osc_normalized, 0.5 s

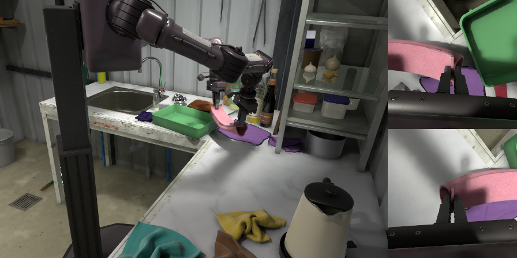R 561 -110 169, 0 17 -99, 0 99 17, 6. L 561 104 169, 0 -18 -98, 0 98 -18, 6. Camera -157 -1089 676, 41 81 -42, 90 -43 5

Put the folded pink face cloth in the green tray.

[0.009, -0.088, 0.000, 0.000, 0.000, -0.040, 0.87, 0.041, -0.078, 0.000, 0.000, 0.000, -0.040, 0.87]
